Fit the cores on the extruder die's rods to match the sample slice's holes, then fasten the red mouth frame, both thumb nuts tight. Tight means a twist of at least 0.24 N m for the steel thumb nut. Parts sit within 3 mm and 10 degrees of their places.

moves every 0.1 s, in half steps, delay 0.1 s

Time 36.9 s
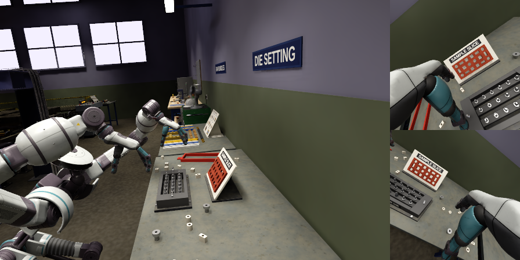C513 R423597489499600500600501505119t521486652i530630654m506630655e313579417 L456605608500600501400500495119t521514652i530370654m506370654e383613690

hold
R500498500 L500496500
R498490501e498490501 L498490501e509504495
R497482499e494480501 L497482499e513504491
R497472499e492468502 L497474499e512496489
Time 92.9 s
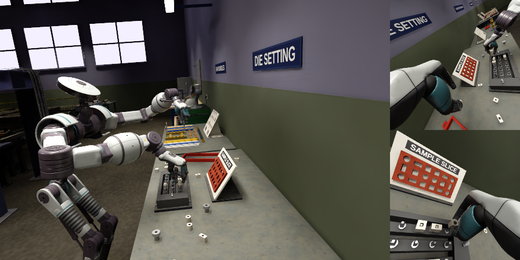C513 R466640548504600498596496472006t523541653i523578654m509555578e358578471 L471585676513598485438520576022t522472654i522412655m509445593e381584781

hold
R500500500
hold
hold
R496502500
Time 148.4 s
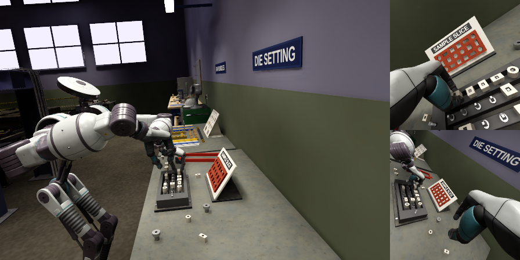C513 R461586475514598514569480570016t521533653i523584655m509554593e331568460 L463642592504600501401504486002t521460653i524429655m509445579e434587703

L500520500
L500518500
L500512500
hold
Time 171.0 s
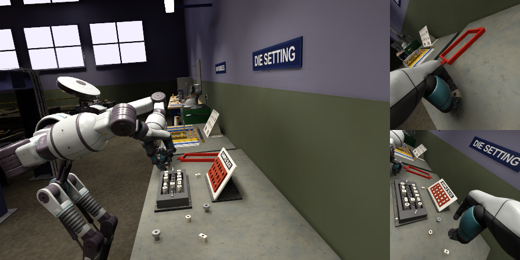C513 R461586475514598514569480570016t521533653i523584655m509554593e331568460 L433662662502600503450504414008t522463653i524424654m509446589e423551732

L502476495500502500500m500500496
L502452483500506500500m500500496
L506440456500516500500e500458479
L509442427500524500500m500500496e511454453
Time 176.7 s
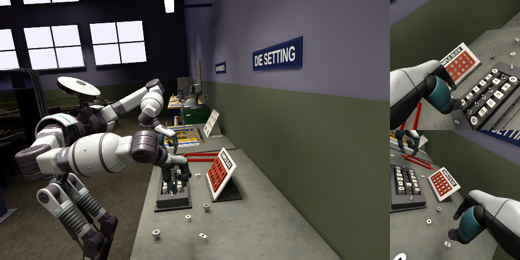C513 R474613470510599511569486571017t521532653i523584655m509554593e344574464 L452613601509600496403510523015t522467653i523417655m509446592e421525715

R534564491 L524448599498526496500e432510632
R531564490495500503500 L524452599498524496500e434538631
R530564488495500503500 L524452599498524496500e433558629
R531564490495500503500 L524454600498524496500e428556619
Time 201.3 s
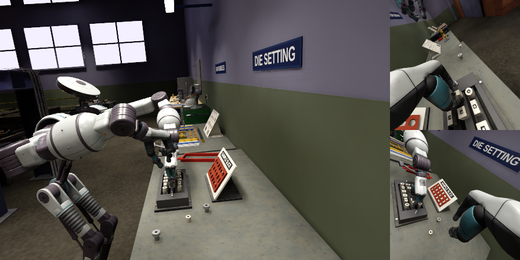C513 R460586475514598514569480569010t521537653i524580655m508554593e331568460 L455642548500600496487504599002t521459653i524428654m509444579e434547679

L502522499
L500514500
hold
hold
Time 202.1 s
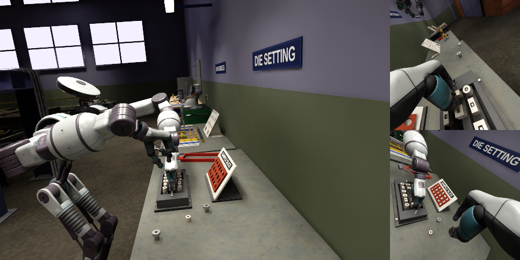C513 R461586475514598514569480569010t521537653i524580655m508554593e331568460 L455646547500600496487504599003t521459653i524427654m509444579e434549679

hold
Lt500501500
Lt500501500i500499500
R500502500t500497500i499502500 L500496500t500502500i499498500
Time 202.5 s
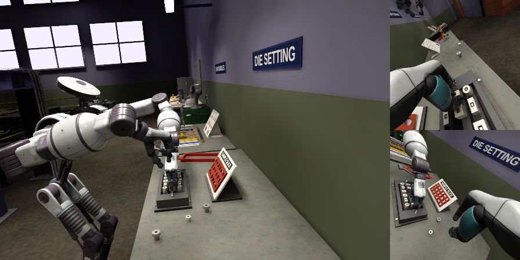C513 R461586475514598514569480569010t521537653i524580655m508554593e331568460 L455646547500600496487504599005t521461653i524426654m509444579e434549679

R496510493t500494500i499505500 L500474500t500502500
R491520484t500492500i499508500 L501448506500498500500
R487532475498502501500 L504430528499494498500i500499500m500500502e488454533
R483540468498504501500t500496500 L504426554499492498500i500498500m500502505e482440555
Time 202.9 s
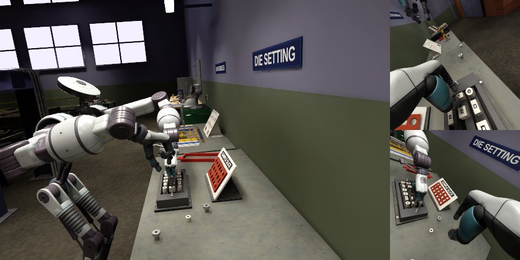C513 R460589473514598514569480569019t521531653i523586655m508554593e330569460 L456639548500600496486504599008t521463653i524424654m509444579e434547680

R481546465497506504500 L508430578497490499500m500501509e476440579
R480548463497506504500 L509436588497488499500i500498500m499500506e474452591
R483552464497504504500 L510446595497488499500m499500504e471458593
R482552462496504502500 L510448595498488501500m500500503e467464595
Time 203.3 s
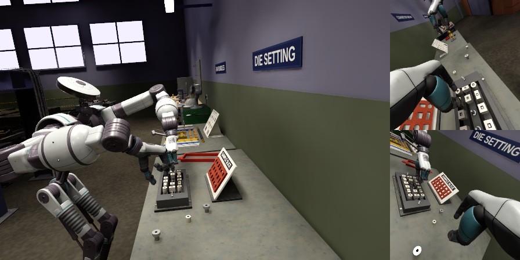C513 R455599465512599512572483567023t521528653i522588655m508554593e325571459 L457624565503600494478507597009t521462653i524421654m509445587e429535696

R481552460496506502500 L510450595498488501500m500500503e464472594
R481552460497506504500 L511452596497488499500m500500503e462478593
R482550462497504504500 L512454598497488499500m500500503e457480593
R480552463496504502500 L510454599498488501500e454486593
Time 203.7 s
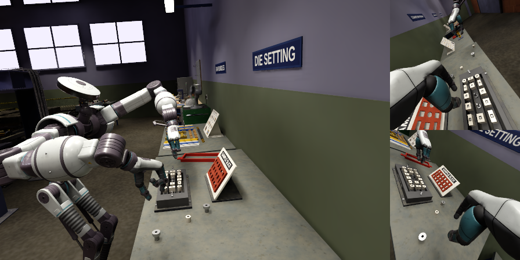C513 R451610457510599510575486564023t521528653i522588655m508554593e321574458 L460614585504600491469510595009t521463653i524421654m509446591e422528716

R480556463496506502500 L510458599498488501500
R482552462497506504500 L509458597499488498500e457524598
R482552462497504504500 L510458599499488498500e455532597
R483552464497504504500 L513460600497488499500e448522589
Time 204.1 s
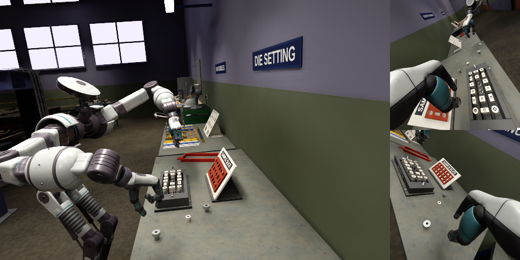C513 R447622449509599508578489562023t521528653i522588655m508554593e318576457 L462604605506599489461512591009t521463653i524421654m509446592e412528737

R481554465497506504500 L511460601498488501500e447530587
R482552462496506502500 L510460599498488501500e448542585
R482554462496506502500 L511464601498488501500e444536578
R484554466496504502500 L511466601499488498500e440528571
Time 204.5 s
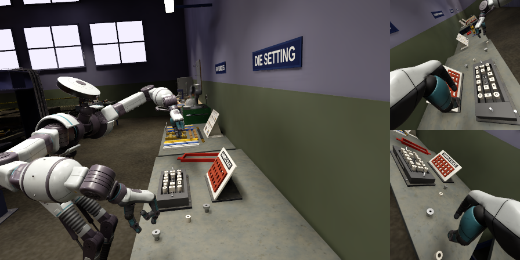C513 R443633441507600506580491559023t521528653i522588655m508554593e316577457 L464596627508599487453515587009t521463653i524421654m509446592e401535756

R484554466497504504500 L511464601499488498500e438528567
R482556467497506504500 L511466601497488499500e445546562
R486556469496506502500 L512468603497488499500
R486556474496504502500 L511472605497488499500
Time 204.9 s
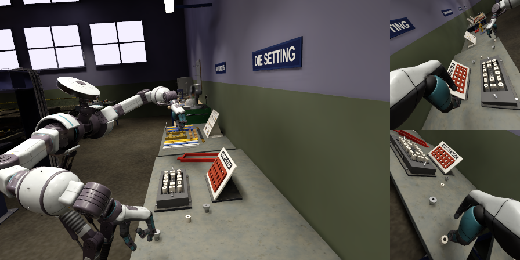C513 R439645434505600504583494556023t521528653i522588655m508554593e315580457 L467588648510598486446517582009t521463653i524421654m509446592e388543771

R490548481 L510474603497488499500
R492540486498502501500 L511480601498490501500e444524539
R498524492498502501500 L510496586500492500500
R498514496 L507508564500494500500
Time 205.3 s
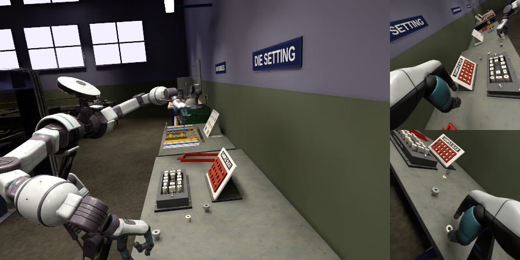C513 R437655430504600502583495555023t521528653i522588655m508554593e316582457 L470583670512598484439520577009t521463653i524421654m509446592e376551782

L505512534500496500500
L502504512
R502500499
hold
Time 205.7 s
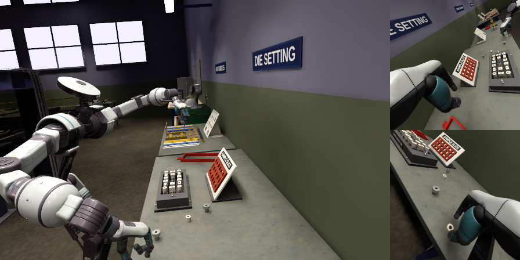C513 R437655430504600502584496555023t521528653i522588655m508554593e316583457 L470585676513598484438520576009t521463653i524421654m509446592e371554786

R500502500t500503500i500499500
R500514500t500506500i500495500
R500530500
R502536499t500505500i500495500
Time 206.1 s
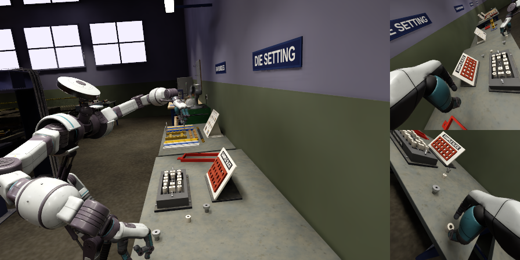C513 R437657430504600502584496555017t521532653i523585655m508554593e316583457 L470585676513598485438520576009t521463653i524421654m509446592e371554785

R502532499t500504500i500495500e510502501
R500518500i500495500
Rt500504500i500495500 L500500500
Rt500504500i501495500
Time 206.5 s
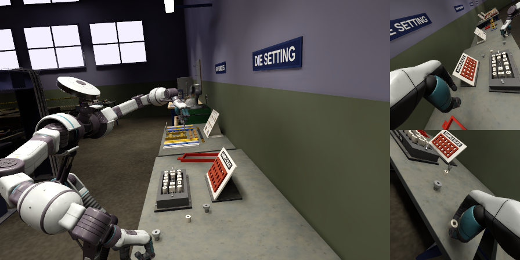C513 R437663430504600502584496555010t521536653i523579655m508554593e318584458 L471585676513598485438520576009t521463653i524421654m509446592e371554785

Rt500501500i500499500
Rt501504499i501495499m500500499
Rt501510497i501490497m500500496
Rt501514496i502486496
Rm500500496
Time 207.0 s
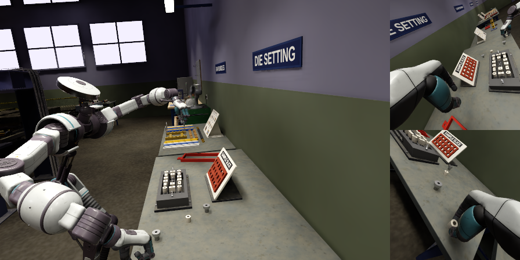C513 R437663430504600502584496555007t522538653i523577655m508554591e317584458 L471585676513598485438520576009t521463653i524421654m509446592e371554785

Rt501514496i502486495m500500496
Ri502486496m500500496
R501496502m500500496
R503476510
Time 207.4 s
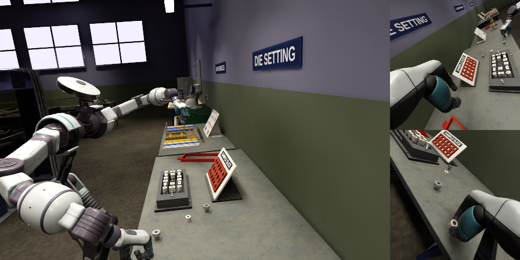C513 R437663430504600502584496555006t521539653i524576655m509555586e317584458 L470585676513598485438520576009t521463653i524421654m509446592e371554785

R503452523500498500500m500500496
R504444554500496500500
R507448585500494500500m500500496
R511456605500492500500
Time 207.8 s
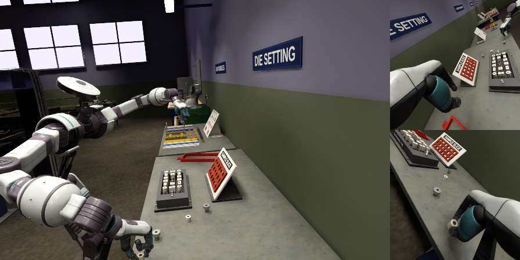C513 R438655435504600502583496556006t521539653i524577655m509555581e314582457 L471585676513598485438520576009t521463653i524421654m509446592e371554785

R513464609500492500500m500501498
R513472609503492501500e495488498
R513474609503492501500
R514476611502492499500
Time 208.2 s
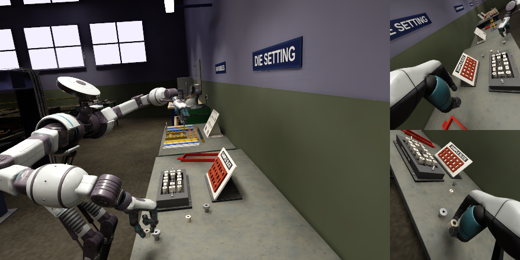C513 R441647458503600502580496560007t521539653i524577655m509555579e311579456 L470585676512598485438520576009t521463653i524421654m509446592e371554785

R512476611502492499500
R511480612503492501500
R512480611503492501500e522492502
R515482612500490500500
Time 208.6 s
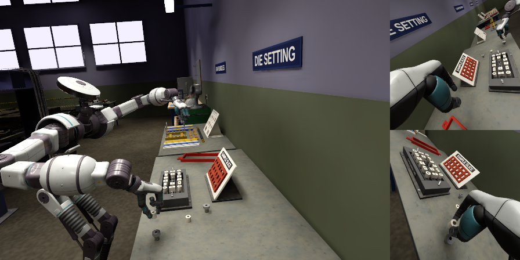C513 R443642481503600502576496564007t521539653i524577655m509556579e312579457 L470585676513598485438520576009t521463653i524421654m509446592e371554785

R514482611500492500500
R512486611502492499500
R512486611502492499500
R513488613503492501500
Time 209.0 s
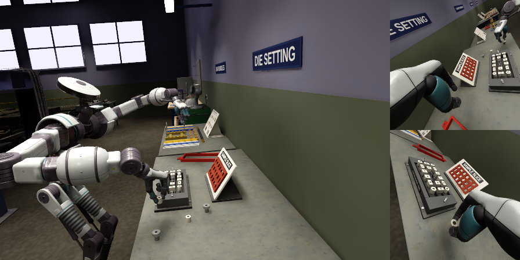C513 R447639505503600502572496569007t521539653i523577655m509556579e319578457 L471585676513598485438520576009t521463653i524421654m509446592e371554785

R513488613503492501500e549496510
R513490613500492500500e555494514
R513490613500492500500e556498515
R511494614502492499500e563498520
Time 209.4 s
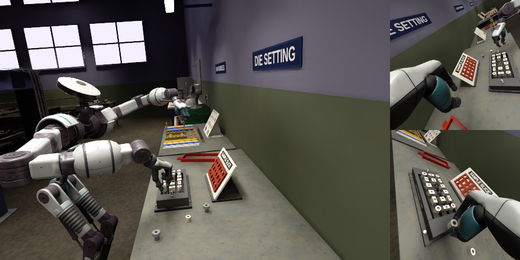C513 R450636529503600503568496573007t521539653i523577655m509556579e330578460 L471585676512598485438520576009t521463653i524421654m509446592e371554785

R511498612502492499500
R512502611500492500500
R511508610500492500500
R511518596502494499500e561508529
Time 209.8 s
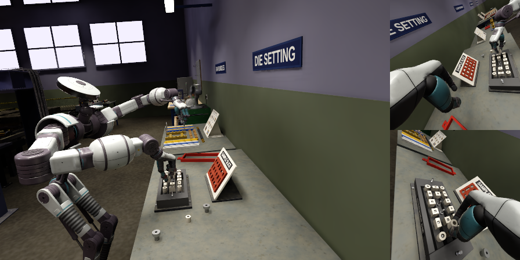C513 R452636553502600503564496577007t521539653i523577655m509556579e344578464 L470585676513598485438520576009t521463653i524421654m509446592e371554785

R509524575502496499500e550504525
R506520540e528504514
R502512512
R499504498
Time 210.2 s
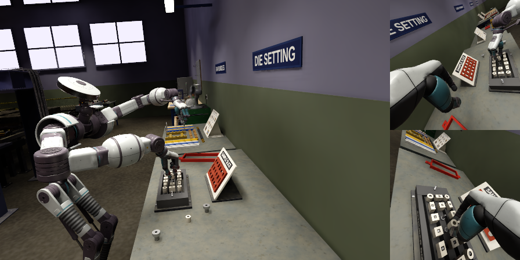C513 R454640569502600503561496579007t521539653i523577655m509556579e355579470 L471585676512598485438520576009t521463653i524421654m509446592e371554785

hold
hold
hold
R499504498
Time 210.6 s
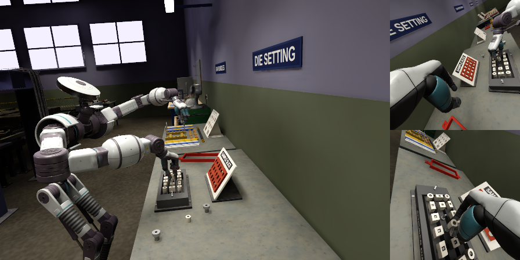C513 R454640569503600503561496579007t521539653i523577655m509556579e355580469 L470585676513598485438520576009t521463653i524421654m509446592e371554785

R500510496
R500518496
R499522498
R500524500t502513497
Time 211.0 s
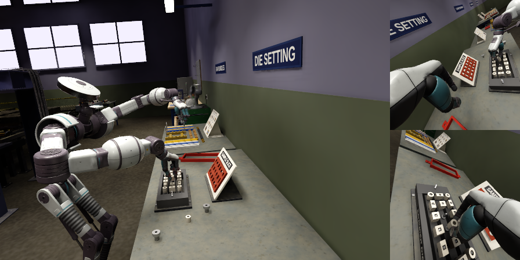C513 R454642568503600503561496579007t521539653i523577655m509556579e354581469 L470585676513598485438520576009t521463653i524421654m509446592e371554785

R500526500
R500518500
hold
hold
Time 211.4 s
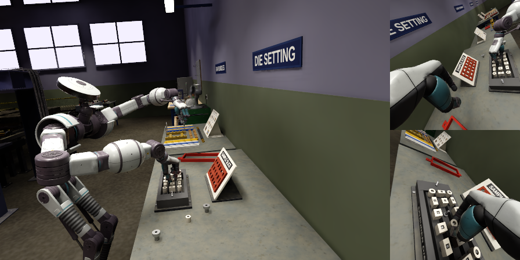C513 R454647569502600503561496579007t521539653i523577655m509556579e355583469 L471585676513598485438520576009t521463653i524421654m509446592e371554785

hold
R500500500t501507498i501493498
Rt500499500i500499500
R500502500i500501500
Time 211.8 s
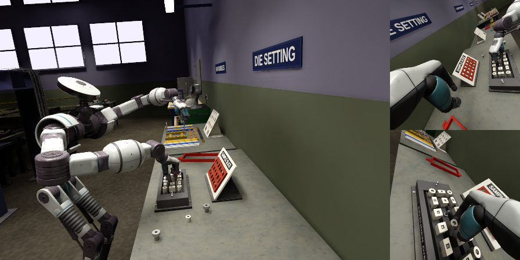C513 R454647569503600503561496579007t521539653i523577655m509556579e355583469 L471585676513598485438520576009t521463653i524421654m509446592e371554785

hold
Rt500499500i500501500
hold
Rt500495500i499504500m500500501
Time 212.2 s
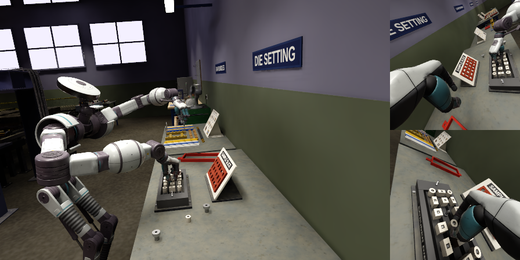C513 R454647569503600503561496579010t521537653i523579655m509556579e355583470 L471585676513598485438520576009t521463653i524421654m509446592e371554785

Ri499505500m500500502
Ri499503500m500499509
Rm500499506
R499494498m500499509
